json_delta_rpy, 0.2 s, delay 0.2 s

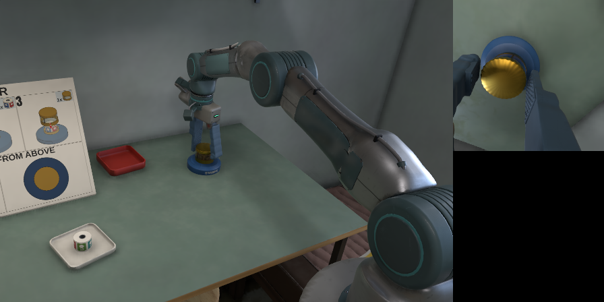R 789 -104 891, -1 0 -100, 97 24 -1, 66. Base. Camera -185 537 1553, 69 -53 -50, -56 -82 11

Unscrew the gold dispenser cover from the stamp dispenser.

{"arm": {"position": {"x": 0.2, "y": -0.3, "z": -0.8}, "rotation": {"roll": -0.1, "pitch": 0.0, "yaw": 0.0}, "grip": 0.17}}
